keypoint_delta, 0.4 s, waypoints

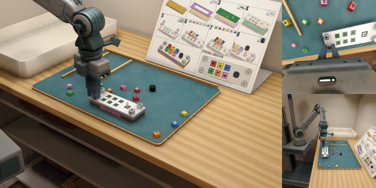R -144 598 1000, 0 100 0, 72 0 -70, 17. Camera 1428, 0 52 86, 100 0 0

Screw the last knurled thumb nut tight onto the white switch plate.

R500499500496500508507500491
